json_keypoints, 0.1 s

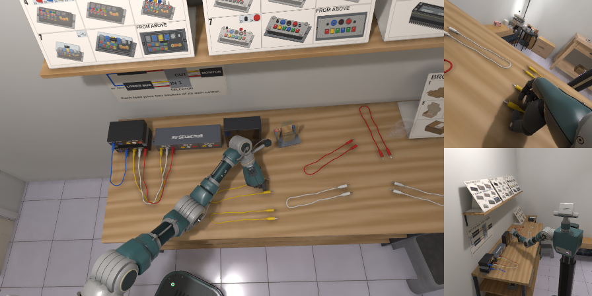R -177 -701 14, -17 -17 -97, -63 78 -2, 13, tips 17 27 107, 18 66 107, 6 43 74, -10 40 66, -22 39 59. Base. Camera -307 -300 1276, 25 -34 -91, -90 -42 -10
{"arm": {"points": [-156.7, -681.0, 130.3, -166.6, -713.6, 14.0, -187.2, -688.2, 13.3], "thumb": [17.5, 26.9, 106.6], "index": [17.8, 66.0, 107.3], "middle": [6.1, 43.4, 73.9], "ring": [-9.7, 40.5, 65.8], "little": [-21.5, 39.4, 59.4]}, "base": [0.0, 0.0, 0.000]}

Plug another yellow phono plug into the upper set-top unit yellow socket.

{"arm": {"points": [-154.3, -684.6, 128.3, -165.6, -715.1, 11.5, -187.8, -687.8, 11.8], "thumb": [17.5, 25.9, 106.6], "index": [17.5, 65.6, 107.6], "middle": [6.1, 43.3, 75.0], "ring": [-10.7, 40.5, 66.0], "little": [-20.7, 39.4, 59.6]}, "base": [0.1, 0.0, 0.000]}
